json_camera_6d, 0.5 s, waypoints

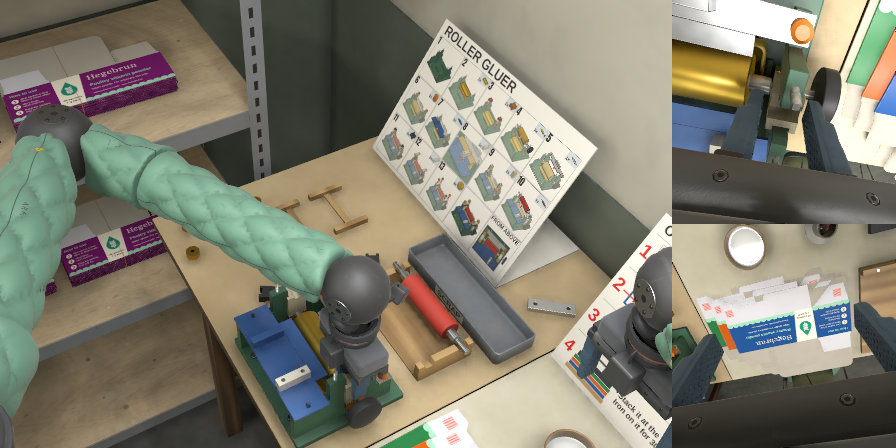R 325 207 911, -1 69 72, 49 63 -60, 110. L 22 227 1178, -2 69 73, 49 64 -59, 34. Base. Camera 1103, 1 -69 -73
{"right": {"position": [0.325, 0.207, 0.911], "rotation": [0.870, -0.349, 0.348, 0.492, 0.635, -0.595], "gripper": 0.110}, "left": {"position": [0.022, 0.227, 1.178], "rotation": [0.870, -0.347, 0.349, 0.492, 0.639, -0.592], "gripper": 0.034}, "base": [0.000, 0.000, 0.000]}

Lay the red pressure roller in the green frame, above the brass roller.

{"right": {"position": [0.325, 0.207, 0.911], "rotation": [0.870, -0.349, 0.348, 0.492, 0.635, -0.595], "gripper": 0.110}, "left": {"position": [0.061, 0.153, 1.158], "rotation": [0.998, -0.037, 0.055, 0.065, 0.725, -0.686], "gripper": 0.044}, "base": [0.000, 0.000, 0.000]}
